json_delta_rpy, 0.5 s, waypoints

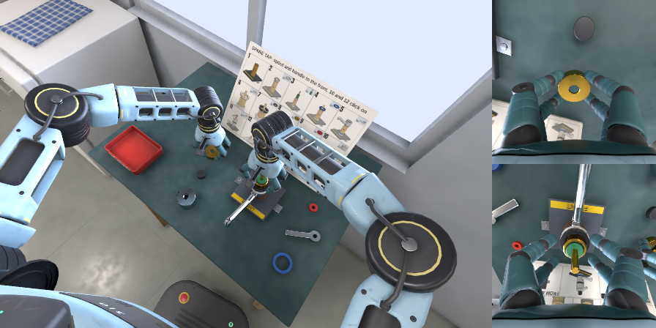R 509 -28 116, 0 0 -100, 8 100 0, 46, tips 19 -32 131, 19 31 131, -19 31 131, -19 -31 131. L 563 164 42, -1 -1 -100, -14 99 0, 27, tips 19 22 130, 19 -21 131, -19 -22 131, -19 22 130. Base. Camera 193 -96 757, 46 17 -87, 43 -90 5

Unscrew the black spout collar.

{"right": {"position": {"x": 2.0, "y": 0.6, "z": -21.9}, "grip": 0.42, "thumb": {"thumb_x": 0.0, "thumb_y": -0.5, "thumb_z": -0.1}, "index": {"index_x": 0.0, "index_y": 0.2, "index_z": 0.0}, "middle": {"middle_x": 0.0, "middle_y": 0.0, "middle_z": -0.7}, "ring": {"ring_x": 0.0, "ring_y": -0.3, "ring_z": 0.0}}, "left": {"position": {"x": -0.3, "y": 0.9, "z": -22.4}, "grip": 0.11, "thumb": {"thumb_x": -0.1, "thumb_y": -10.4, "thumb_z": -3.5}, "index": {"index_x": 0.0, "index_y": 16.9, "index_z": -6.0}, "middle": {"middle_x": 0.0, "middle_y": 16.9, "middle_z": -6.0}, "ring": {"ring_x": 0.0, "ring_y": -15.6, "ring_z": -4.9}}, "base": {"forward": -0.1, "left": -0.1, "turn_left": 0.0}}
